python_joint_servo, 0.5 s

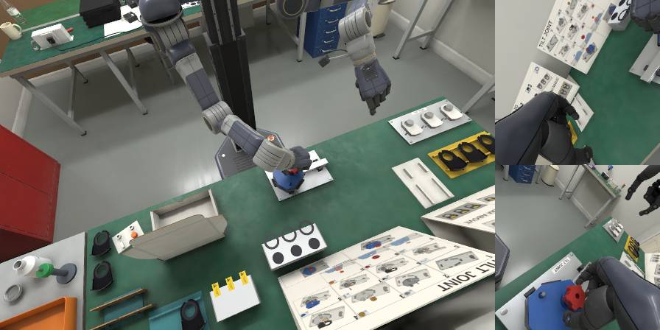R joints -15 49 -1 55 39 -101 -82, 519 31 74, 0 0 -100, -28 96 0, 29, tips 15 16 124, 15 78 125, 6 43 74, -10 40 66, -22 39 59. L joints 73 88 -87 119 54 -72 32, 470 309 208, 7 34 -94, -98 20 0, 32, tips 15 -15 124, 15 -79 125, 6 -44 74, -10 -40 66, -21 -39 60. Torso joints 580. Base. Camera 869 -184 778, -51 9 -85, 34 93 -11
right.servo_j([-0.266, 0.864, -0.019, 0.954, 0.673, -1.769, -1.429])
right.gripper.move(0.029)
right.move_thumb(0.015, 0.016, 0.124)
right.move_index(0.015, 0.078, 0.125)
right.move_middle(0.006, 0.043, 0.074)
right.move_ring(-0.010, 0.040, 0.066)
right.move_little(-0.022, 0.039, 0.059)
left.servo_j([1.275, 1.543, -1.519, 2.070, 0.937, -1.263, 0.556])
left.gripper.move(0.032)
left.move_thumb(0.015, -0.015, 0.124)
left.move_index(0.015, -0.079, 0.125)
left.move_middle(0.006, -0.044, 0.074)
left.move_ring(-0.010, -0.040, 0.066)
left.move_little(-0.021, -0.039, 0.060)
torso.move(0.580)
base.move(0.000, 0.000, 0.000)

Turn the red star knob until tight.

right.servo_j([-0.297, 1.179, -0.168, 0.384, 0.716, -1.902, -2.065])
right.move_middle(0.006, 0.044, 0.074)
left.servo_j([1.275, 1.545, -1.518, 2.072, 0.937, -1.265, 0.558])
left.gripper.move(0.031)
left.move_ring(-0.010, -0.040, 0.065)
